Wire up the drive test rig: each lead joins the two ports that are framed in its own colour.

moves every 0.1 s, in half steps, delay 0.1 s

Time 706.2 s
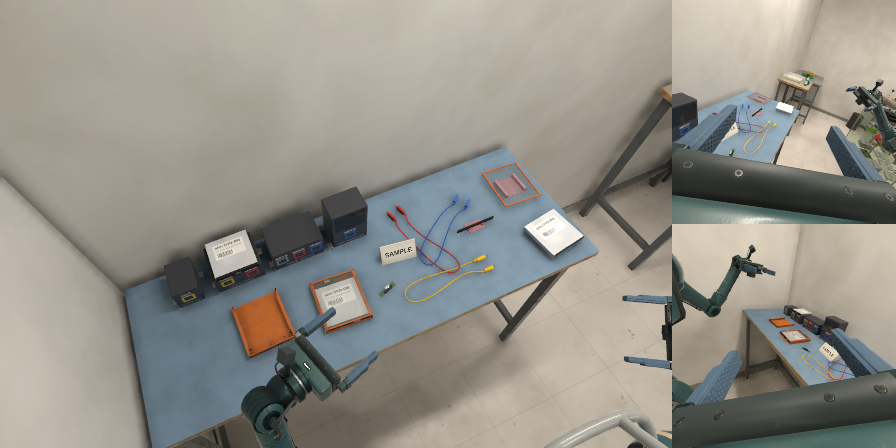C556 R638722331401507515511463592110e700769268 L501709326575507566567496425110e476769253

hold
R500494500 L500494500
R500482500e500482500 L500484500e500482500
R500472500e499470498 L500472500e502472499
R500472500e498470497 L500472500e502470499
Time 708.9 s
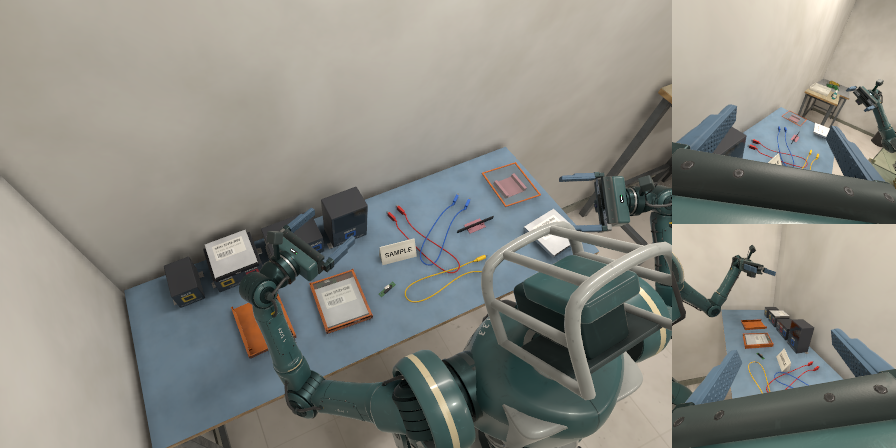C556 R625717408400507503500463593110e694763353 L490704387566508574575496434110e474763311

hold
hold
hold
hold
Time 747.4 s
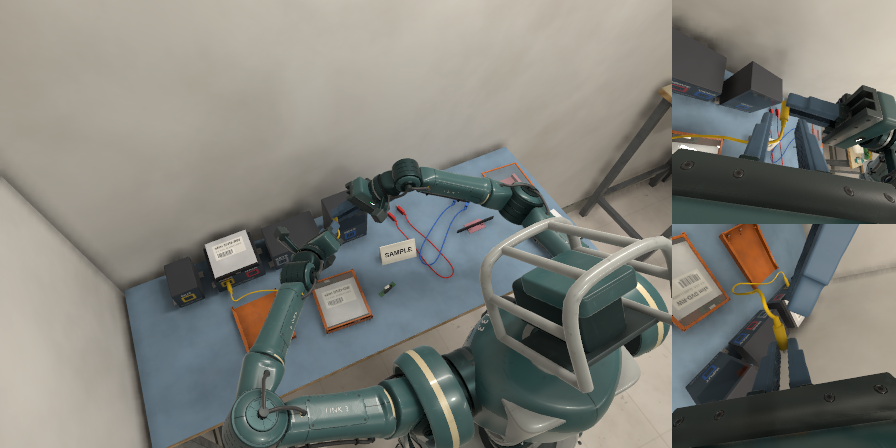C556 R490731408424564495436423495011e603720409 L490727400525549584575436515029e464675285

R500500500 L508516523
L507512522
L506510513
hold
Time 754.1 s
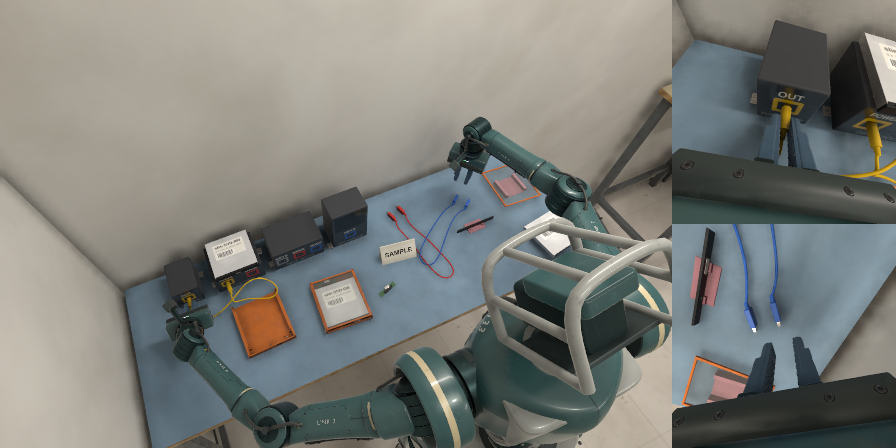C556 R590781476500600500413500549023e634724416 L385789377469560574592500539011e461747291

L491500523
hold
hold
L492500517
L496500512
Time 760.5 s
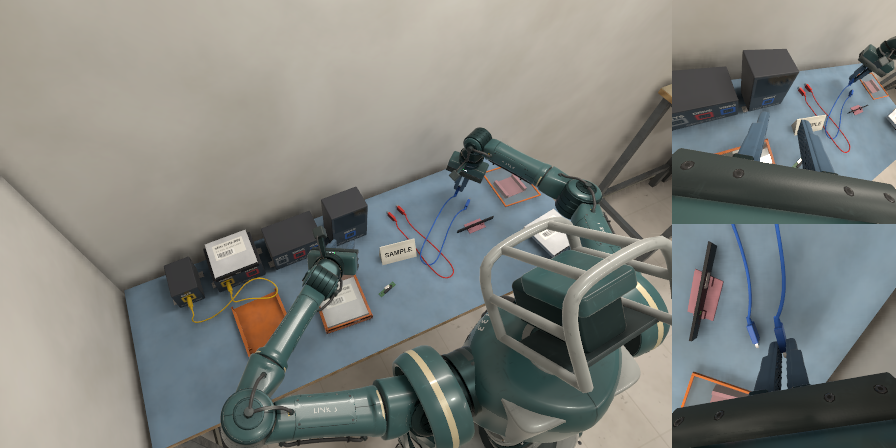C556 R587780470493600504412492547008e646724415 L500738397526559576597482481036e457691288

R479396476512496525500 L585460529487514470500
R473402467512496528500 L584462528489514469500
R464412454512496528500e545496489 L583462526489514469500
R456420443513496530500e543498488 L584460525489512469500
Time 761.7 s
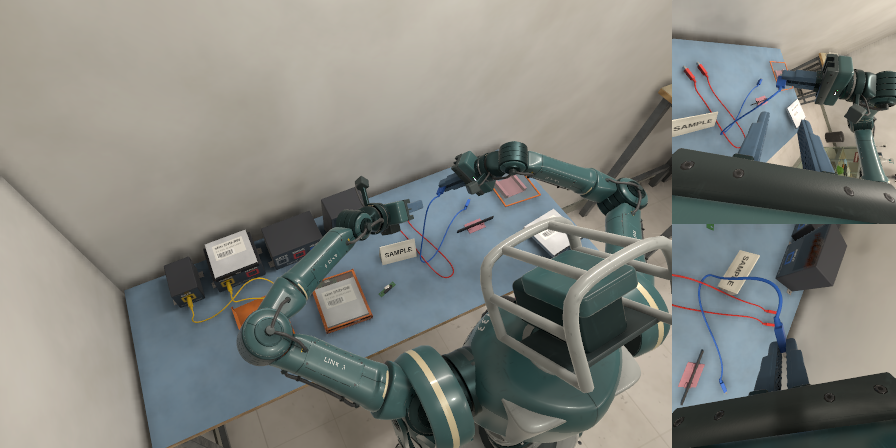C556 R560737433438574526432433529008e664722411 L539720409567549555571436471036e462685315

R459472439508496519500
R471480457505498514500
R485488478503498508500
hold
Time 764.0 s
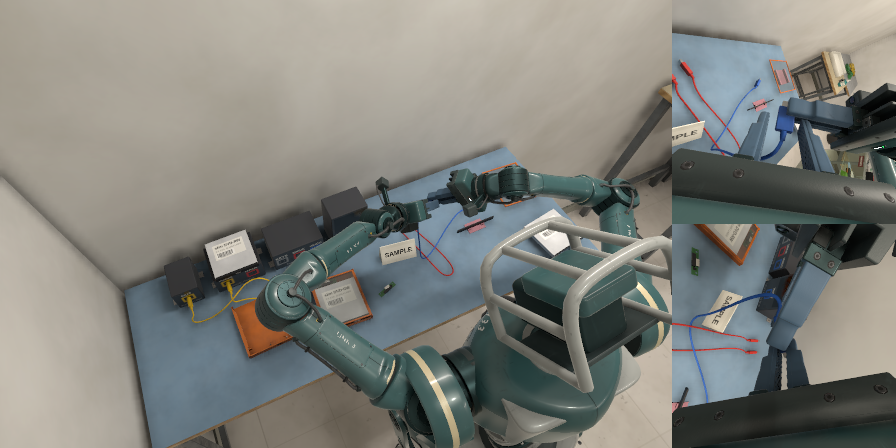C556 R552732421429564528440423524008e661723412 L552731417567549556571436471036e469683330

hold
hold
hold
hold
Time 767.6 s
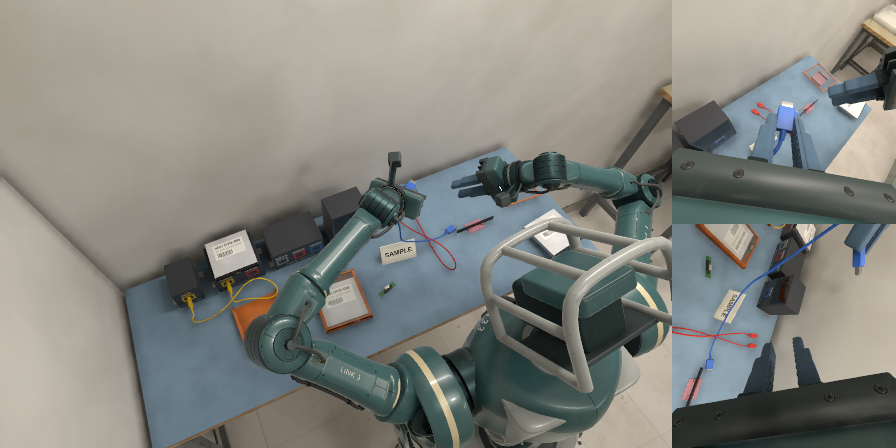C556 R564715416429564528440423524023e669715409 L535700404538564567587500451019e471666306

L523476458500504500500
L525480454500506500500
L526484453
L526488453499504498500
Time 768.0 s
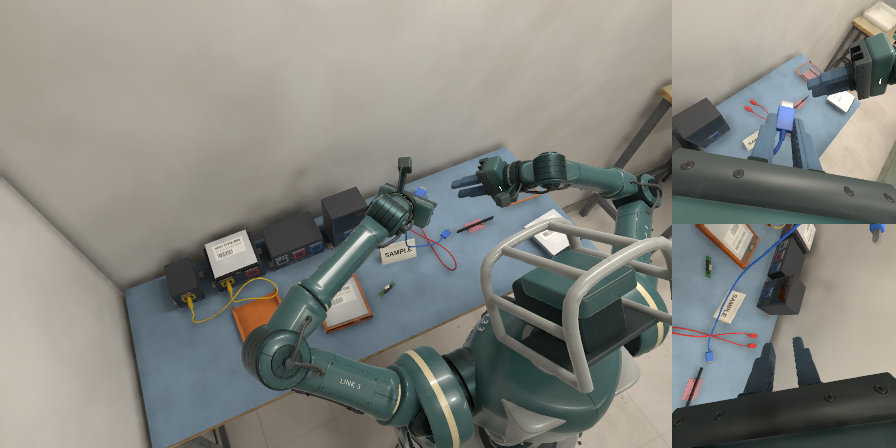C556 R564715416429564528440423524023e669715409 L540695395540564566586500448019e471665300

L528488452500504500500
L528486452500504500500e495502479
L526486456500504500500e498502482
L522490461499504498500
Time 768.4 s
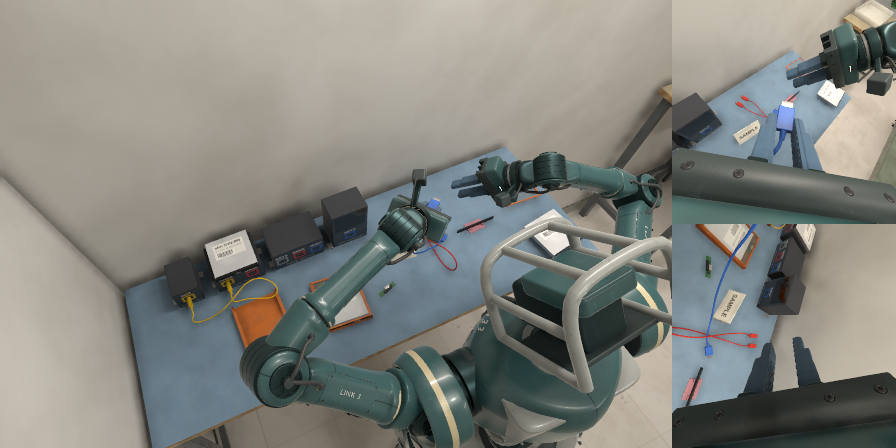C556 R564715416429564528440423524023e669715409 L545693385541564565584500446019e471664295

L517494472500504500500
L509496484
hold
hold
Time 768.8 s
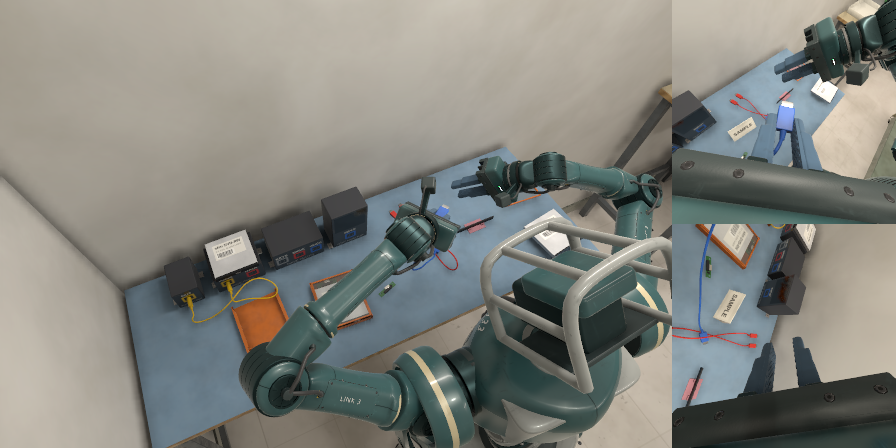C556 R564715416429564528440423524023e669715409 L548692381542564564583500445019e471664293

hold
hold
hold
L488496489
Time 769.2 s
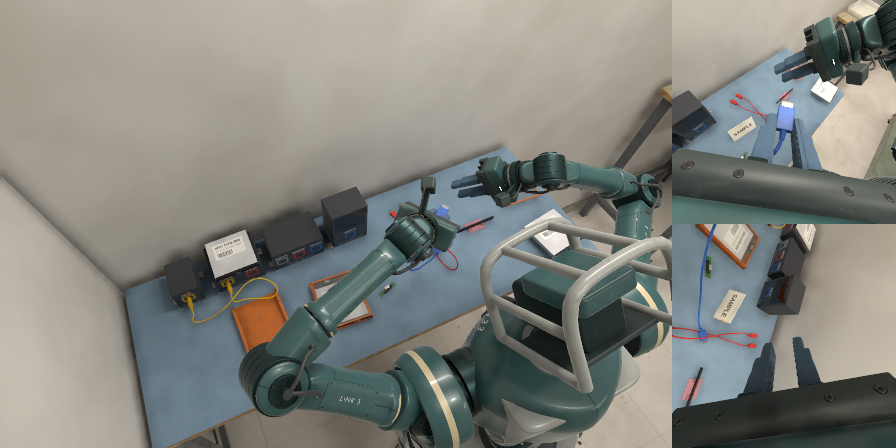C556 R564715416429564528440423524023e669715409 L548692381542564564583500445019e471664293

L474492476
L463488467
L460490469
L456494474498498501500
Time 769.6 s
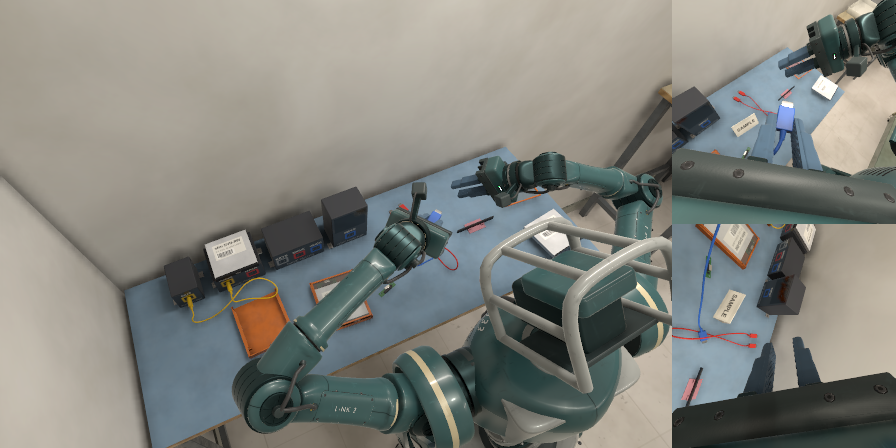C556 R564715416429564528440423524023e669715409 L541690376543564564583500445019e467670287

L452496479497496499500
L450496483498496501500
L448498487500494500500
L449500489500494500500
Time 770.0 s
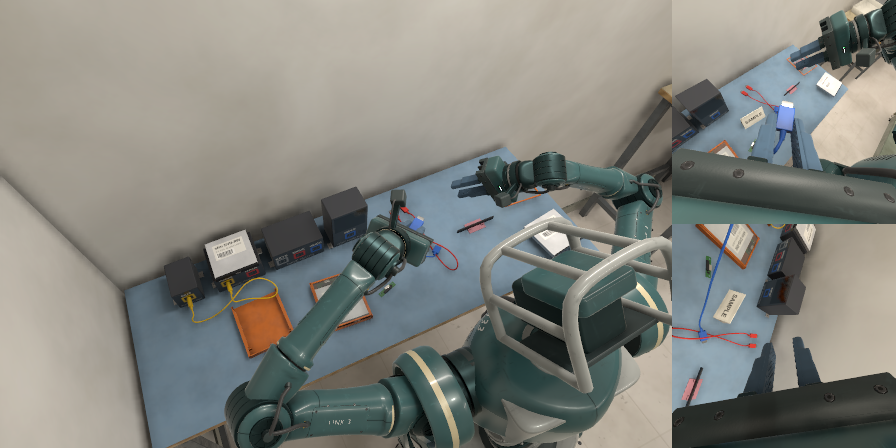C556 R564715416429564528440423524023e669715409 L531689372541564565585500447019e463678281

L448500491500494500500
L448500491498494501500
L448500491500494500500e487538487
L453500491500496500500
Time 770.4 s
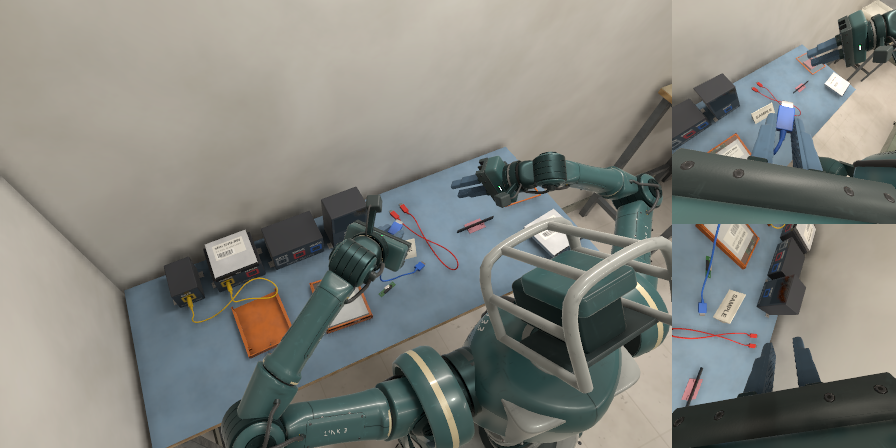C556 R564715416429564528440423524023e669715409 L520689370538564566587500451019e461686277

L459500494500496500500
L476500497
hold
hold
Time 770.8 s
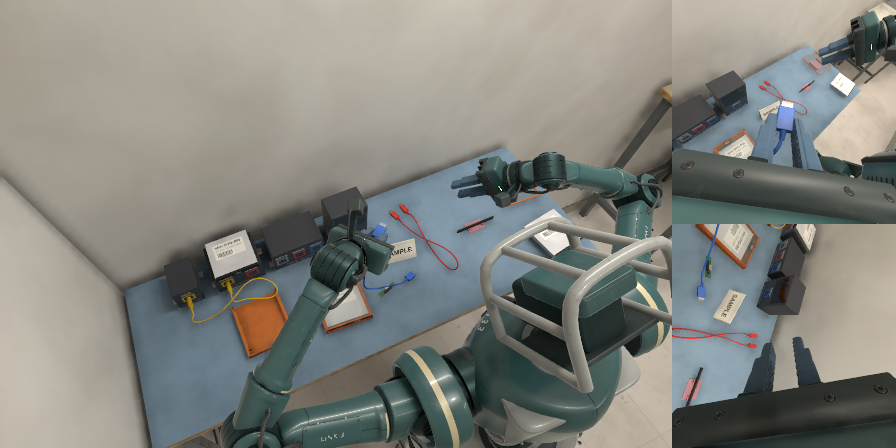C556 R564715416429564528440423524023e669715409 L514689369537564567588499452019e460689275

L500500500
hold
hold
hold
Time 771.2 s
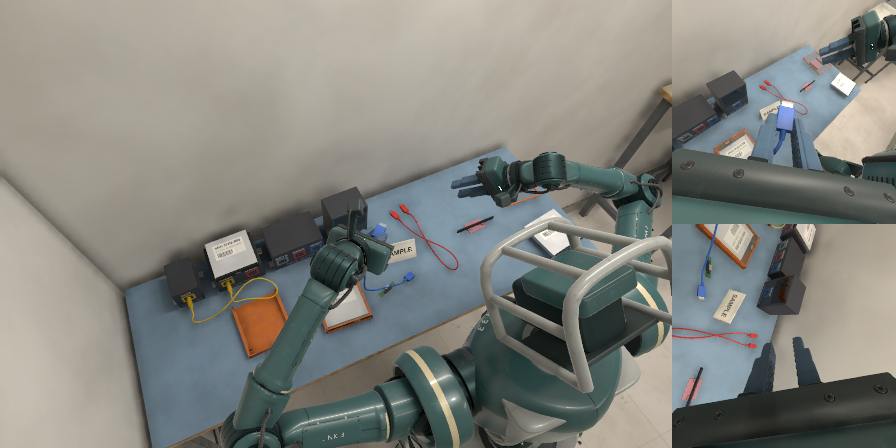C556 R564715416429564528440423524023e669715409 L514689369537564567588500452019e460689275

hold
hold
hold
hold
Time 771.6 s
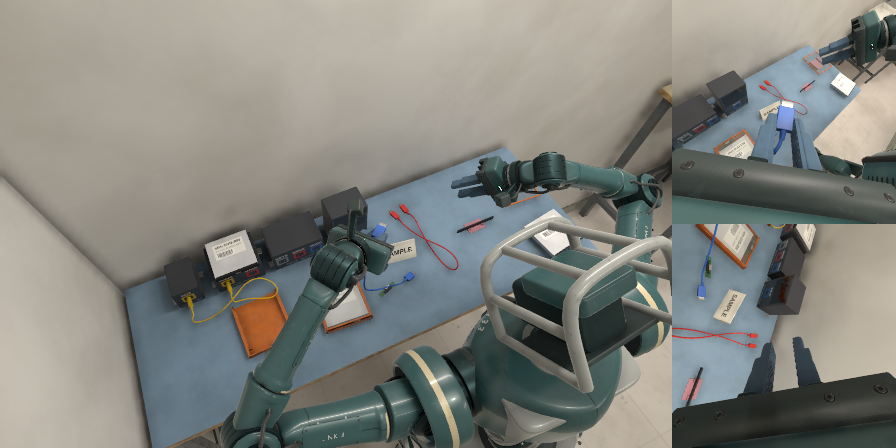C556 R564715416429564528440423524023e669715409 L514689369537564567588500452019e460689275

B499498500
B496492501
B491484501
B486476502
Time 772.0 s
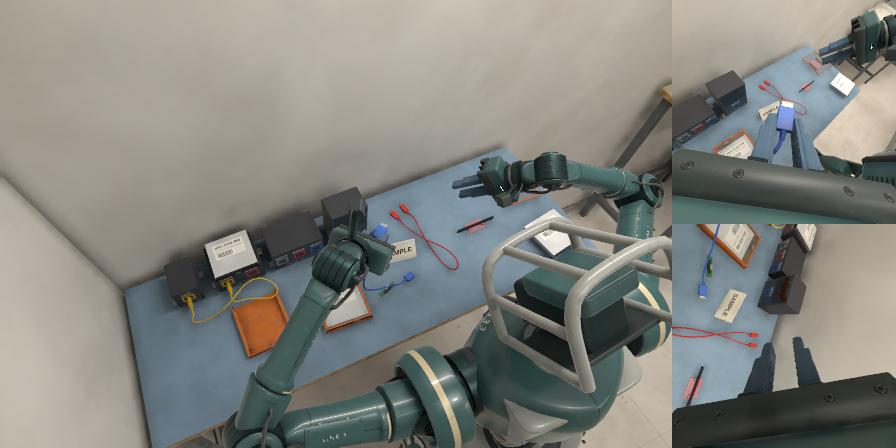C556 R567716415429565528440424524023e672715409 L517689369537564567588499452019e463689275

B483471502
B483471503
B485474502
B489480502
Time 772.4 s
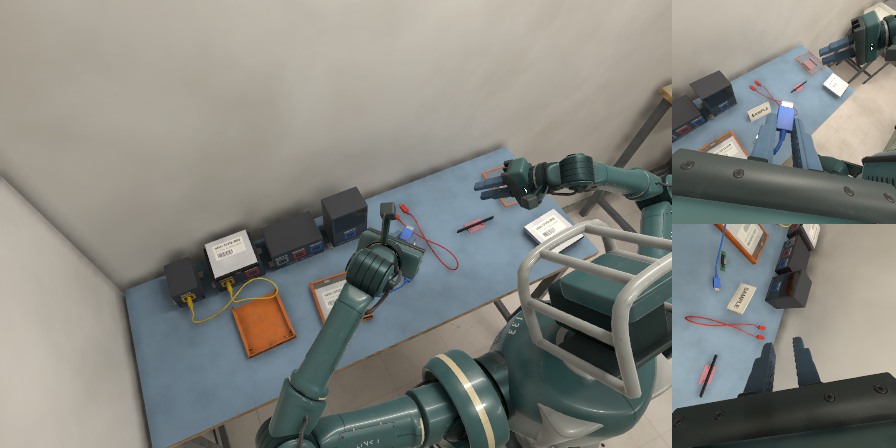C556 R580715414429564528440423523023e685715408 L531689366536564567588500453019e477689272

B494489501
hold
hold
hold
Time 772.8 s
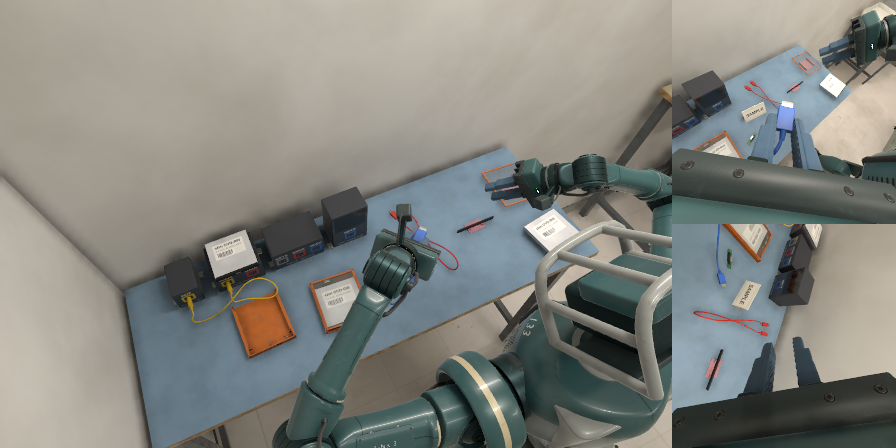C556 R583715413429564528440423523023e688715408 L533689366536564568588500453019e480689272

hold
hold
hold
hold
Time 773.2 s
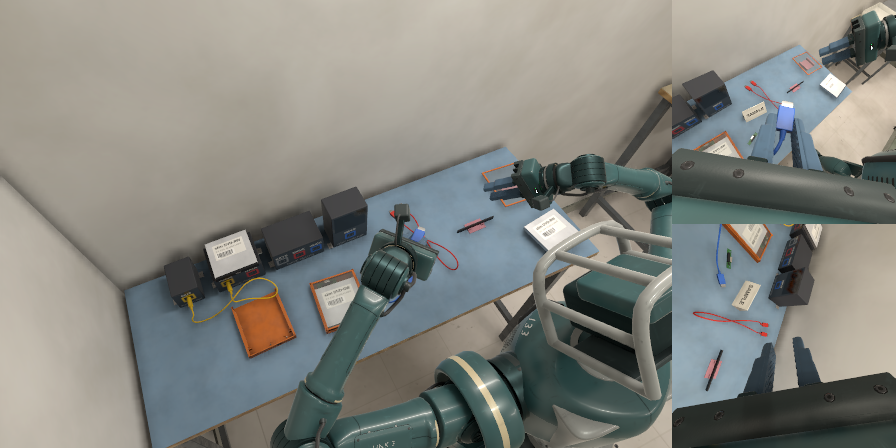C556 R583715413429564528440423523023e688715408 L533689366536564568588499453019e480689272

hold
hold
hold
hold
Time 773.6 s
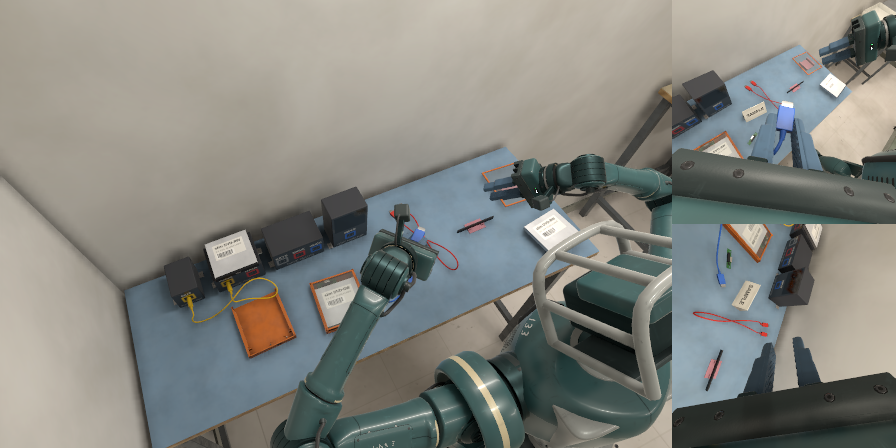C556 R583715413429564528440423523023e688715408 L534689366536564568588500453019e480689272

hold
hold
hold
Le504492492
Le510484486
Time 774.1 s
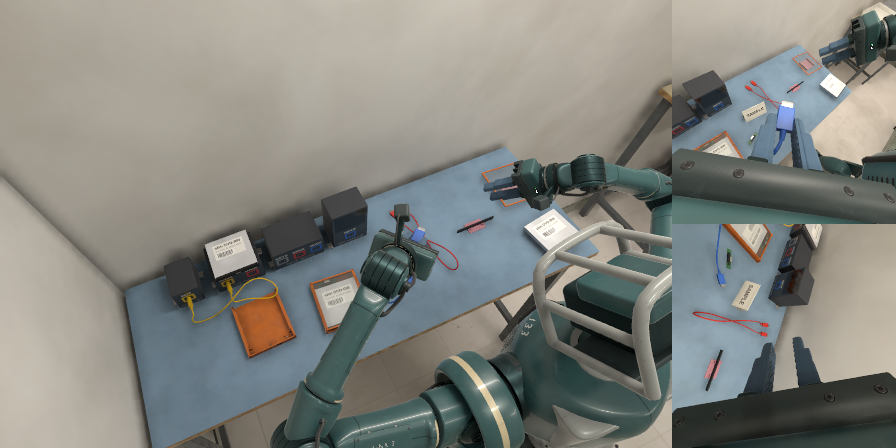C556 R583715413429564528440423523023e688715408 L533689366536564568588499453019e480689271

Le514478481
Le515478480
Le519474478
Le520474479
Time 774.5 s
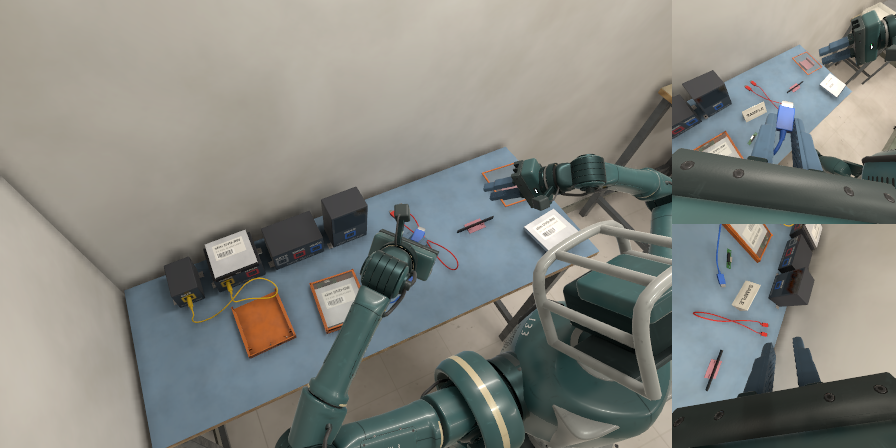C556 R583716413429564528440423523023e688715408 L533689366536564568588499453019e483684267

L503500501e522470478
Le526468478
Le528468477
Le532466476
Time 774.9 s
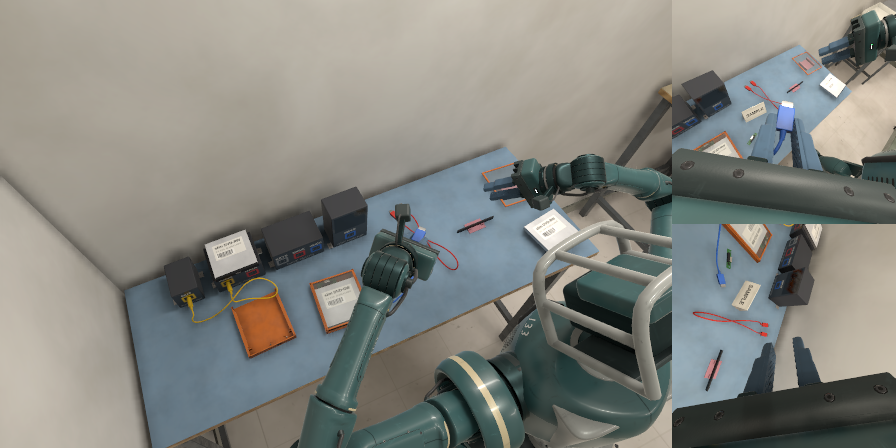C556 R583715413429564528440423523023e688715408 L534689366536564568589499453019e488678262

Le535462477
Le539460479
L492508506500498500500e530470484
L480526516500492500500e516484494
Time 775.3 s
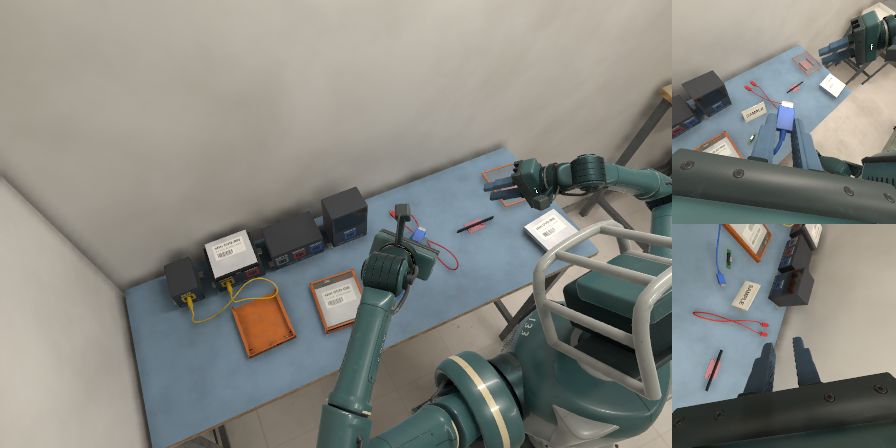C556 R583715413429564528440423523023e688715408 L533690366536564568589499454019e496671258

L464548529500486500500e503492505
L449566539500480500500
L439576546498476501500
L437582550498474501500
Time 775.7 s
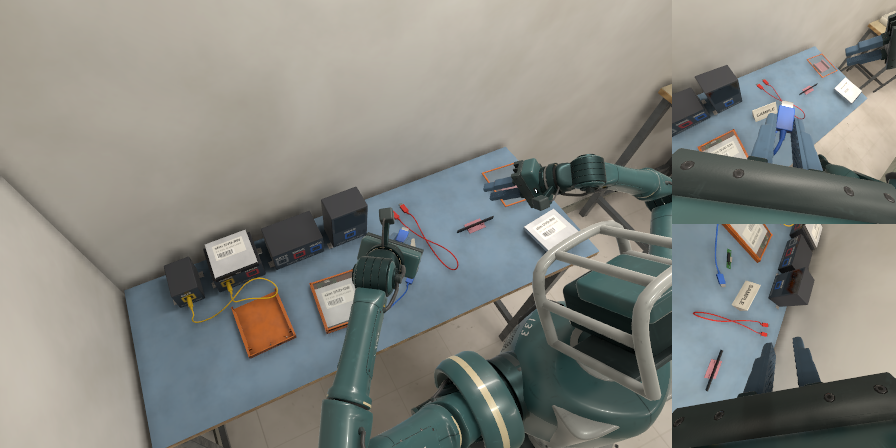C556 R583715413429564528440423523023e688715408 L524702374527564572594499466019e496668261

L437584550498474501500
L437582550500474500500
L436580548500474500500
L436580548501474502500
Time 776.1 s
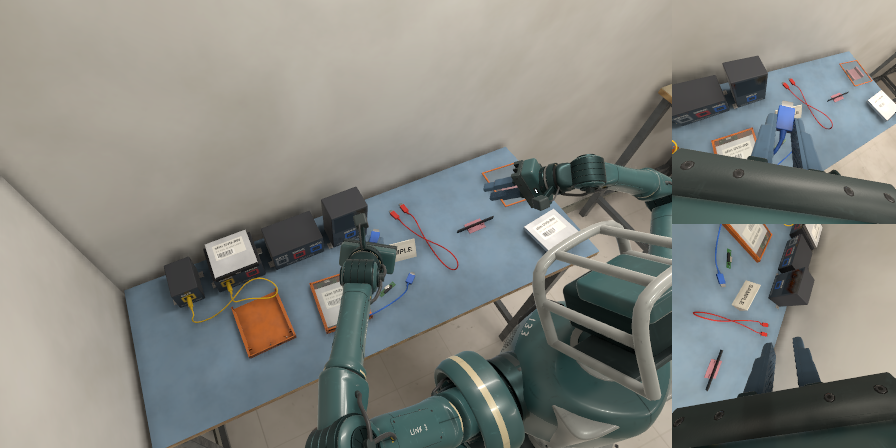C556 R583715413429564528440423523023e688715408 L510719384514565575599499483019e497661272

L434582549501474502500
L436582548498474501500
L443572541498476501500
L463550527500484500500
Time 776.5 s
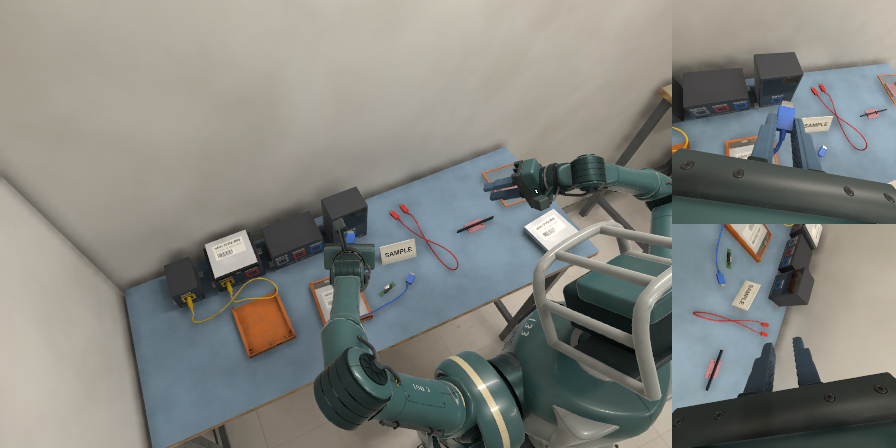C556 R583715413429564528440423523023e688715408 L498735394500565576600500501019e501654293

L476532518502488499500e497504543
L478526515500490500500e489512529
L477530516498490501500e486516529
L480532516498490501500e489516529
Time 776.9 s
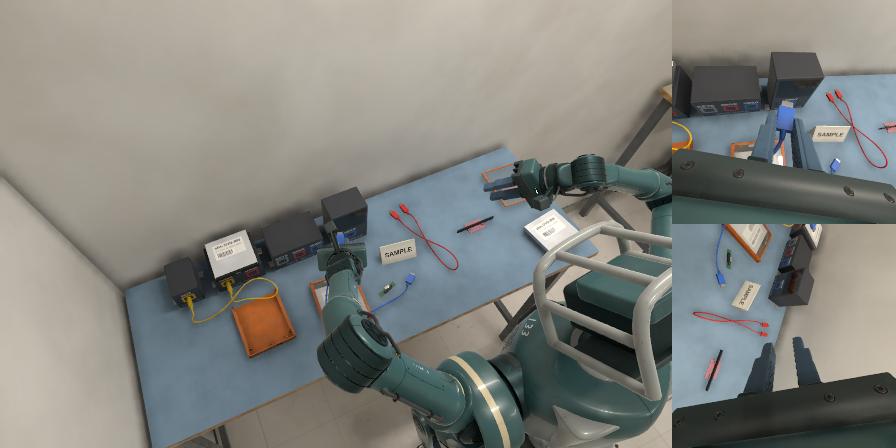C556 R583715413429564528440423523023e688715408 L493742397494565575600499508019e500656301

L473544518500486500500e485524539
L462568526500480500500e477538559
L456590532500476500500e470554573
L460602530498476501500e469566576
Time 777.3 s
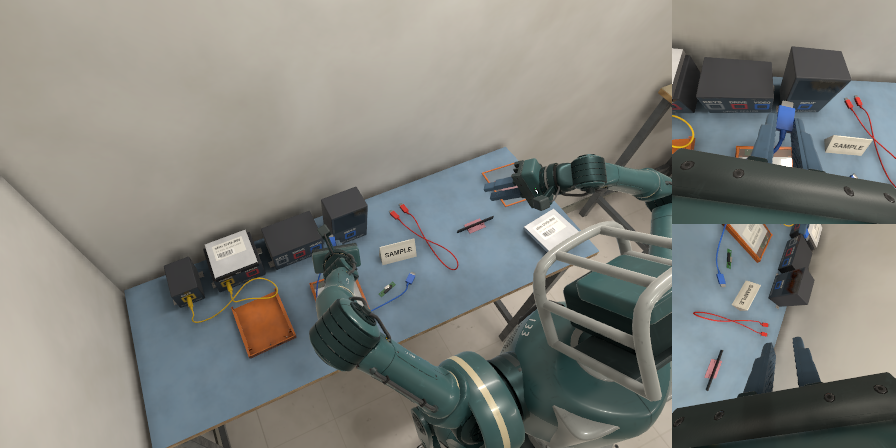C556 R583715413429564528440423523023e688715408 L486755403485566574598499521019e495663312

L467602522501476502500e471572568
L472602516501476502500e475578563
L478592515500480500500e479576551
L486582512500488500500
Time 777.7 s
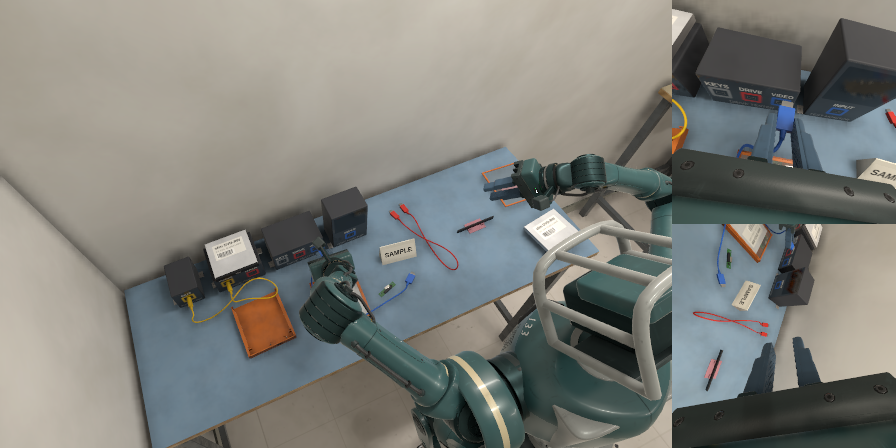C556 R583715413429564528440423523023e688715408 L480776407473566570593500536019e490679325

L491570508500492500500
L494560506
L499540506500498500500e491540511
L499520503e493520500
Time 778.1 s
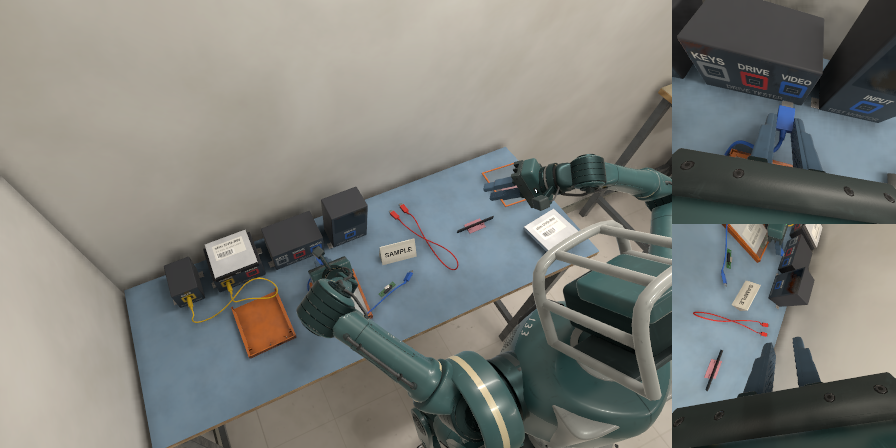C556 R583715413429564528440423523023e688715408 L479788409470566569592500540019e488690330

L500504500e496506498
hold
hold
L498500511
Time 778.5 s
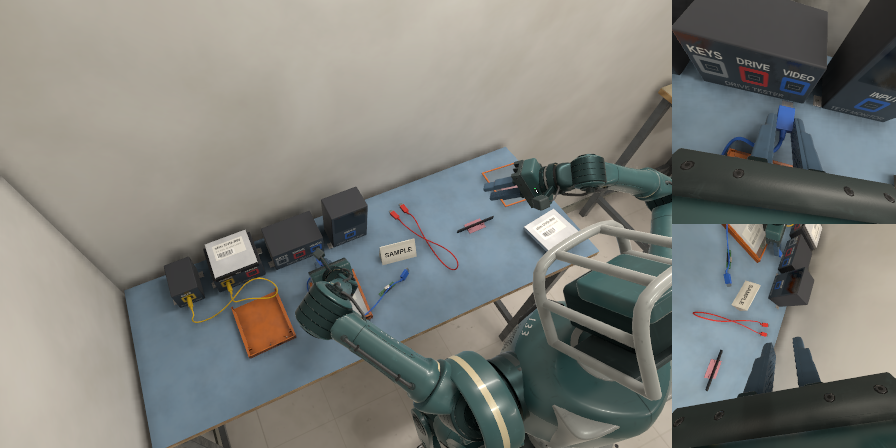C556 R583715413429564528440423523023e688715408 L479789409470566569592500540019e487691330

L498500523
L496498527e504506509
L496496519e499508503
L497498509e499502498
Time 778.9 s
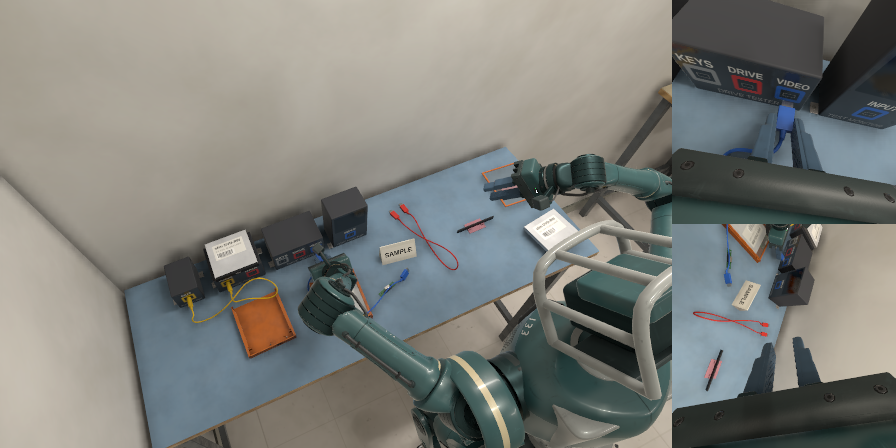C556 R583715413429564528440423523023e688715408 L478789413470566569592500540019e488692332

L499498503e500502500
Le499500498
hold
hold
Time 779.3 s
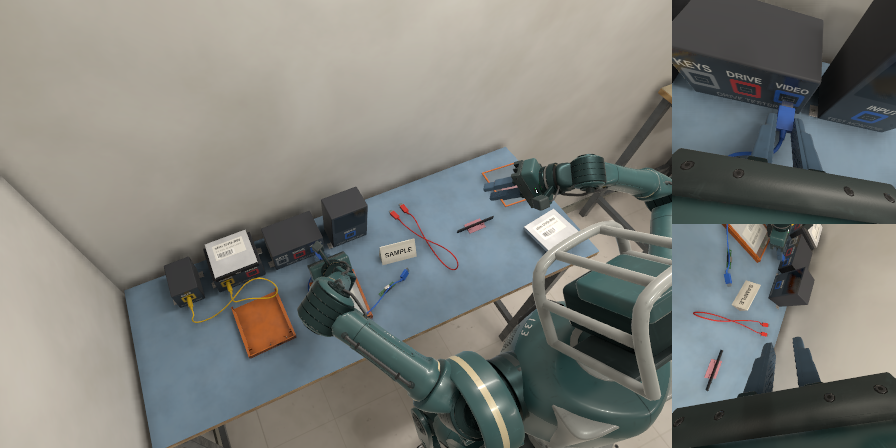C556 R583715413429564528440423523023e688715408 L478788414470566569592500540019e488692331

hold
L498500501
L498498504
hold
hold
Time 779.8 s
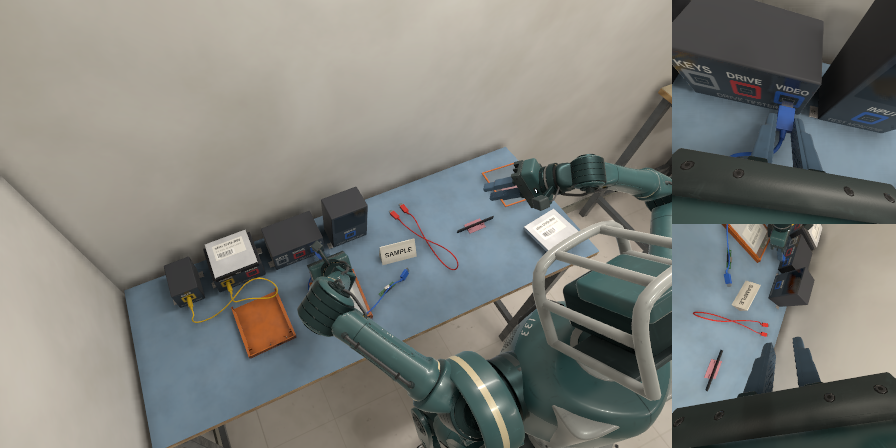C556 R583715413429564528440423523023e688715408 L478788414470566569592500540019e488692332

hold
L498500501
L497498502
hold
hold
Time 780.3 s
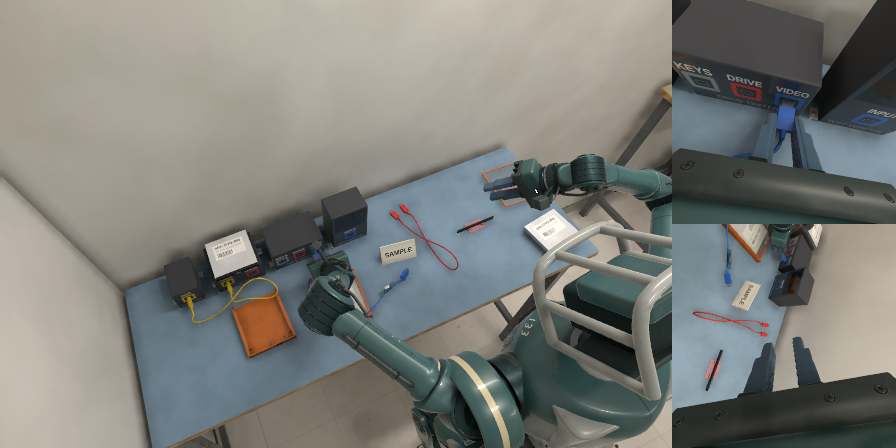C556 R583715413429564528440423523023e688715408 L477788415470566569592500540019e488692332

hold
L499500503
hold
L499498503
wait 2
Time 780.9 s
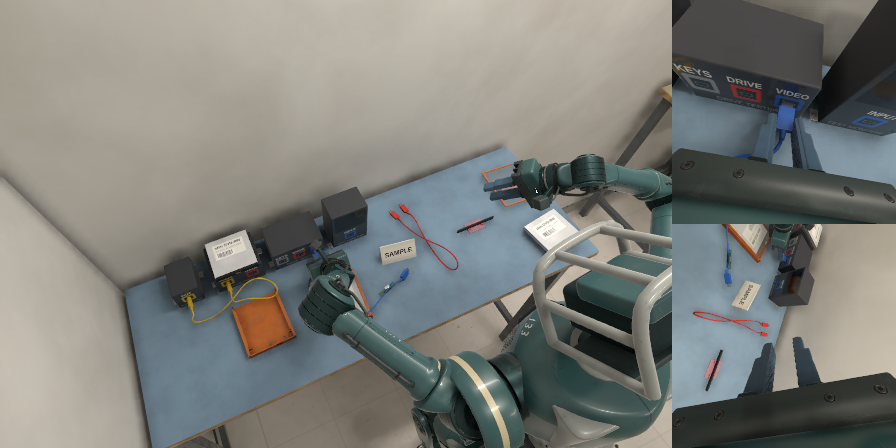C556 R583715413429564528440423523023e688715408 L477788415470566569592500540019e489692332

hold
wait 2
L499500503e497502495
L498498504e495506496
hold
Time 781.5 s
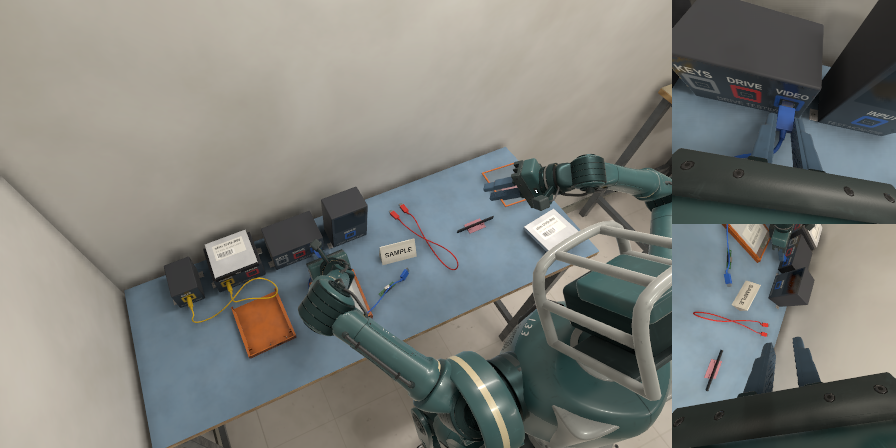C556 R583715413429564528440423523023e688715408 L477788415470566569592500540019e488692332

L498498504500500500500
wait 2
L496498505
hold
L496498508
hold
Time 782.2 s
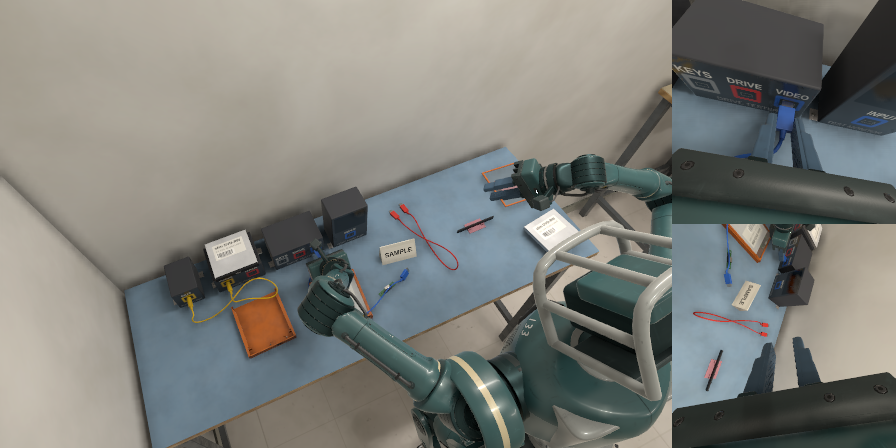C556 R583715413429564528440423523023e688715408 L477788415471567569592500540019e488692332

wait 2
L499498498
L502498492e489504483
L503502491
hold
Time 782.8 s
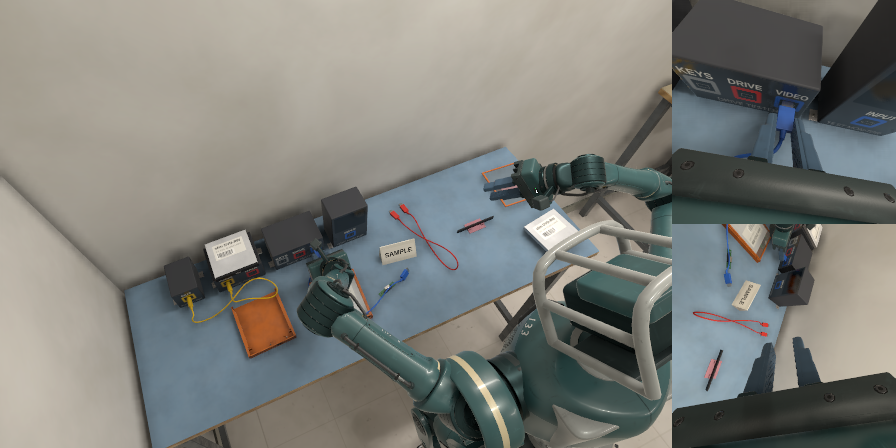C556 R583716413429564528440423523023e688715408 L477787414470566569592500540019e487692330

L499502503
L497502507
L496500508e508496512
L497498507
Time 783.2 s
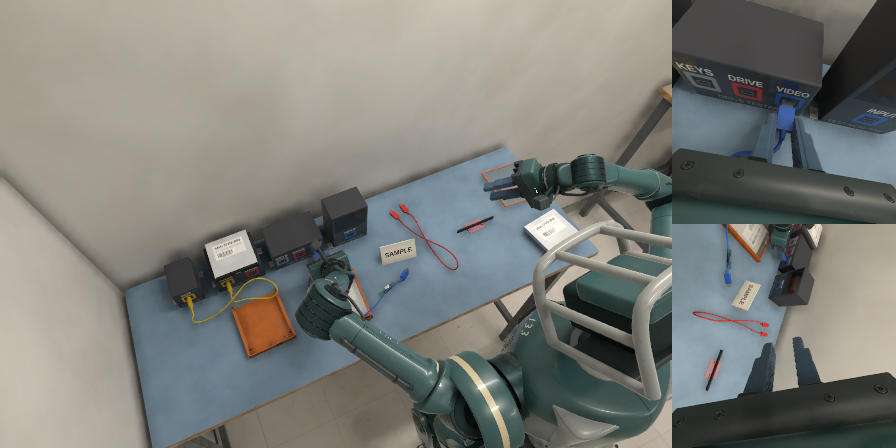C556 R583715413429564528440423523023e688715408 L477788415470566569592500540019e487692331

hold
hold
hold
L498500504
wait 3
L497498507
hold
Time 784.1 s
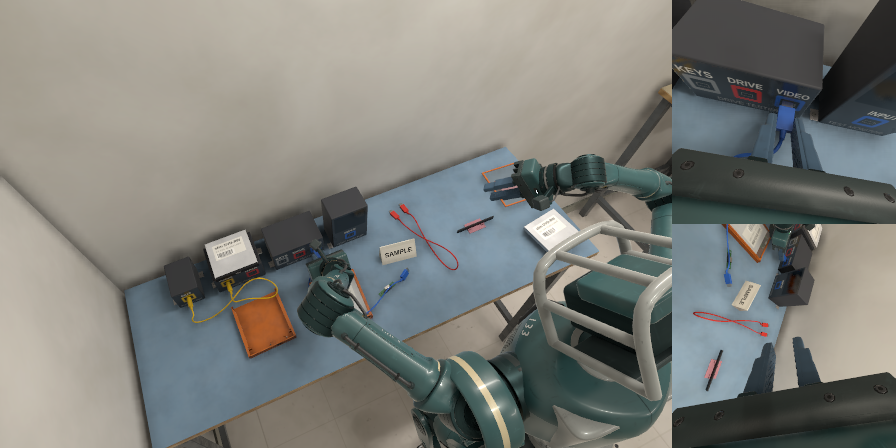C556 R583715413429564528440423523023e688715408 L477788415470566569592500540019e488692331

hold
L494496509
hold
hold
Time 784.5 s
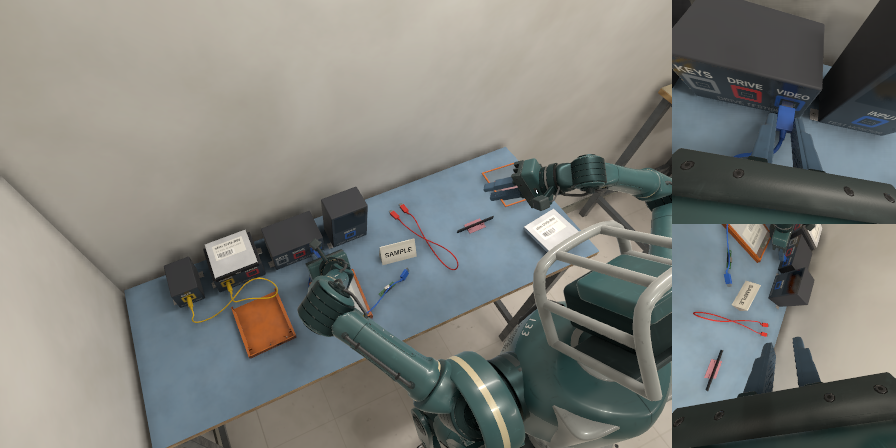C556 R583715413429564528440423523023e688715408 L477788415471567568592500540019e488692332

L499496498
L504496488e484504477
L509498477e480508470
L511500473e482504469
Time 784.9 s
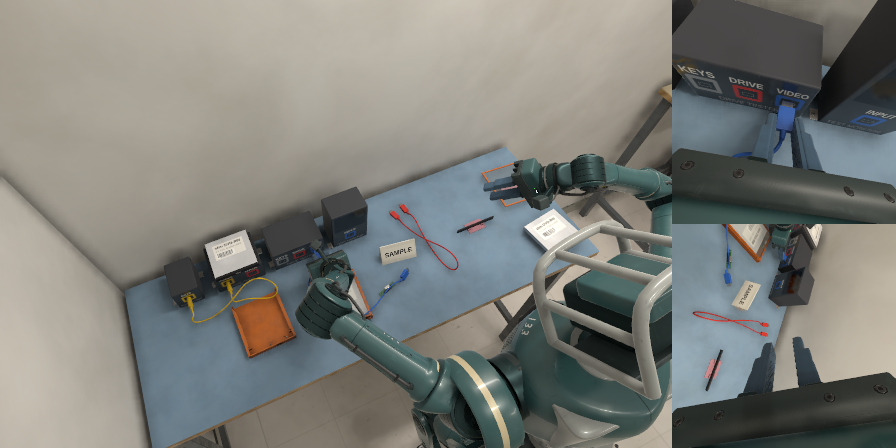C556 R583715413429564528440423523023e688715408 L478787413470566569592500540019e486692328

L508500483500502500500
hold
hold
hold
L498506508e510500518
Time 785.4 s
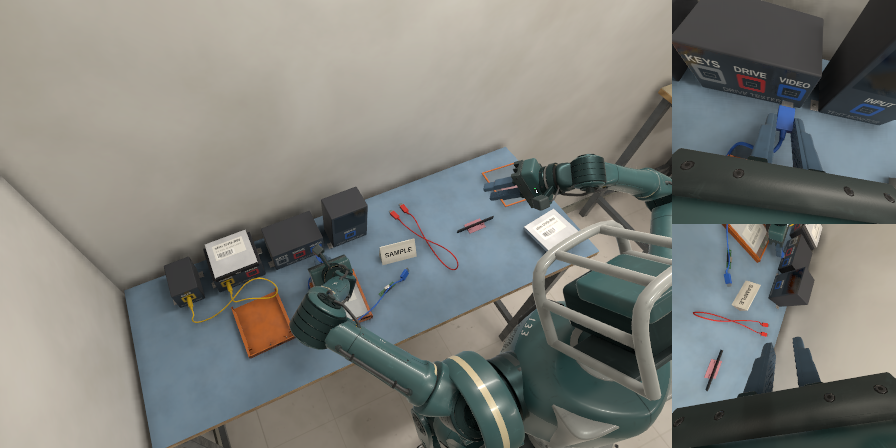C556 R583715413429564528440423523023e688715408 L479787410471566569592500539019e485693326

L497510517e517498529
L498510518e517498529
L497504514e513496520
Le507498510
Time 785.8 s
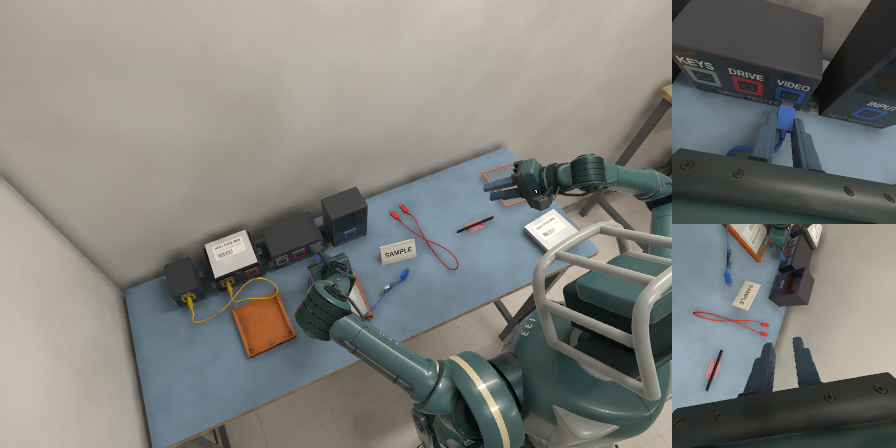C556 R583715413429564528440423523023e688715408 L478789413471566569592500539019e488692331

hold
hold
L498498501
L497498502
hold
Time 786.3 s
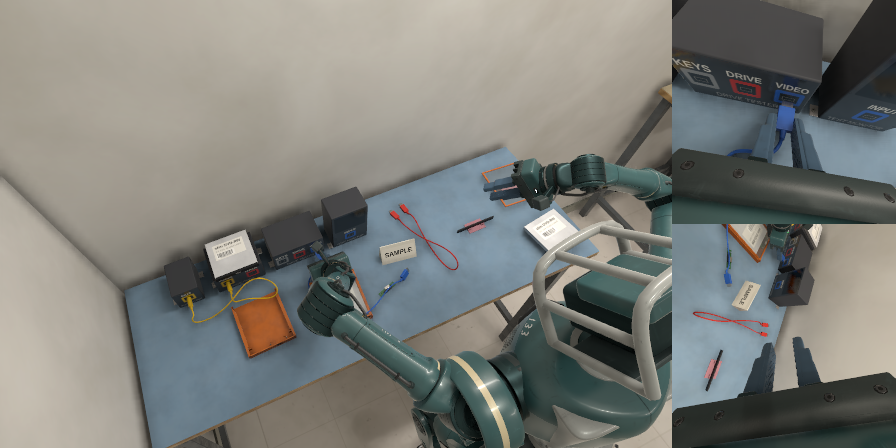C556 R583715413429564528440423523023e688715408 L478788414471566569592500539019e488692331

hold
hold
L499500503
L498498504
L499498503
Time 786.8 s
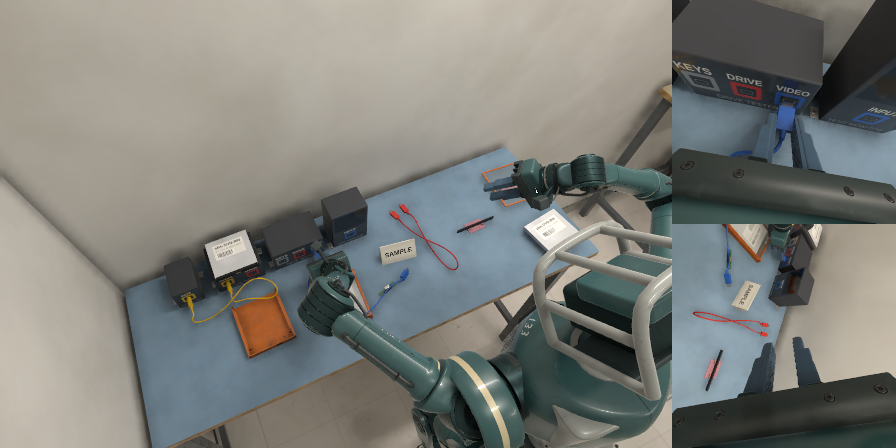C556 R583715413429564528440423523023e688715408 L477788415471566569592500539019e488692332

hold
hold
L499498503499500498500
L498498504
Le498502497
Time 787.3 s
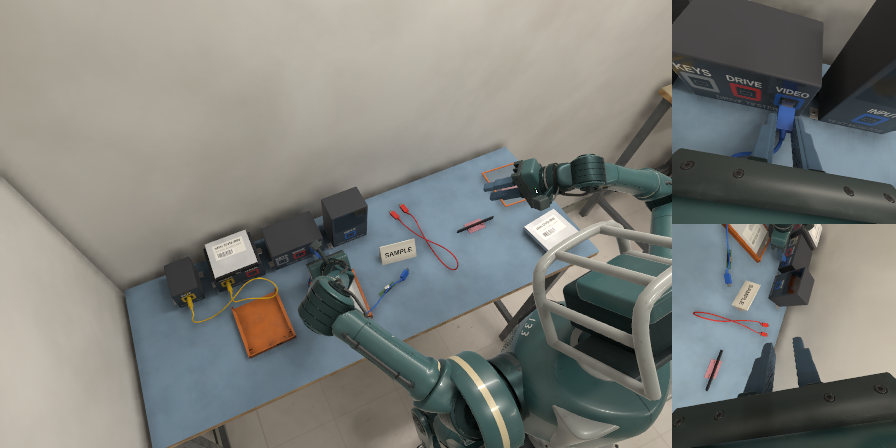C556 R583715413429564528440423523023e688715408 L477788415471566569592499539019e489691332

hold
hold
hold
L498498504
hold
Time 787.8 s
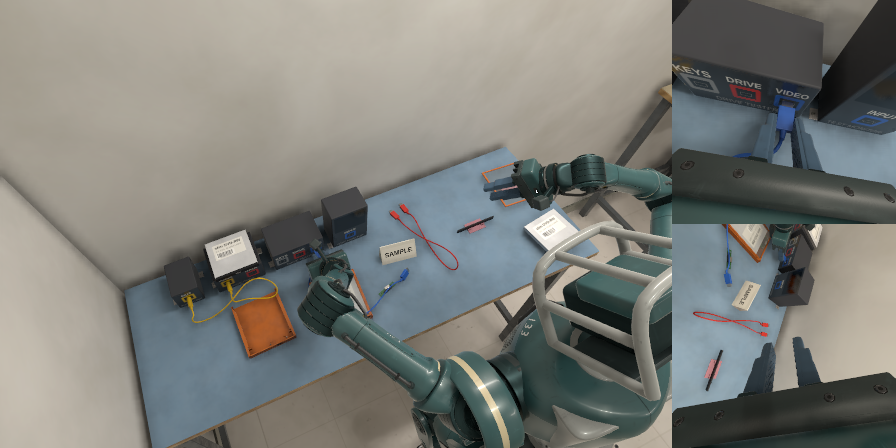C556 R583715413429564528440423523023e688715408 L477788415471567569592499539019e488692331

L496498505
hold
hold
L499498496e492506491
L504498488e487502480
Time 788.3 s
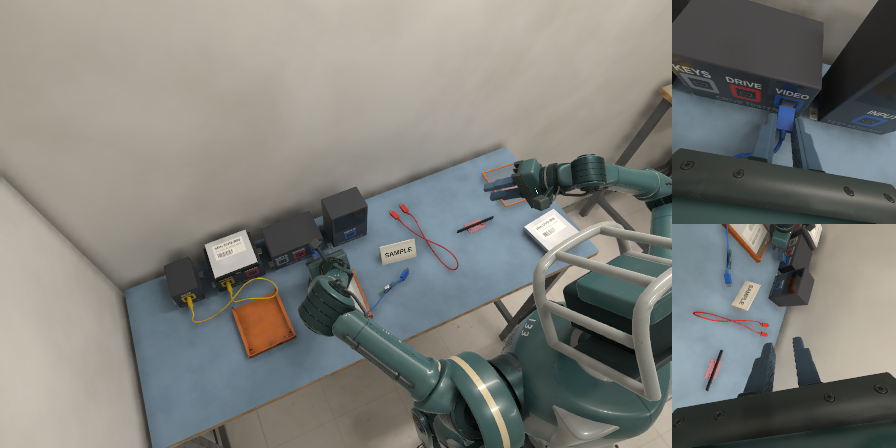C556 R583715413429564528440423523023e688715408 L477787415471567569592500539019e488692331

L507498488e489504483
L504496495e493504490
L498496504e498502497
L497500507
